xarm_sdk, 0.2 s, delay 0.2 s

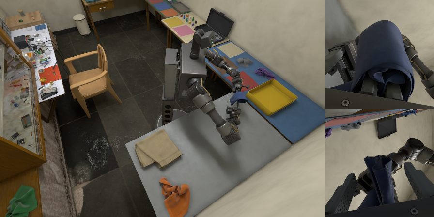R 473 -75 884, 12 99 -1, -99 12 0, 77. L 496 -86 966, -12 -99 -1, -46 5 89, 8. Base. Camera -115 -977 2038, -3 56 -83, 100 7 1
right.set_servo_cartesian([473.2, -75.3, 884.3, -173.7, 89.5, -90.5])
right.set_gripper_position(595)
left.set_servo_cartesian([495.7, -86.1, 965.9, 90.4, -27.3, -7.0])
left.set_gripper_position(60)
base.move(0.0, 0.0, 0.0)

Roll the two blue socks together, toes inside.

right.set_servo_cartesian([473.9, -56.0, 883.9, 59.0, 89.9, -217.9])
right.set_gripper_position(599)
left.set_servo_cartesian([495.7, -86.0, 966.0, 90.4, -27.3, -7.0])
left.set_gripper_position(68)
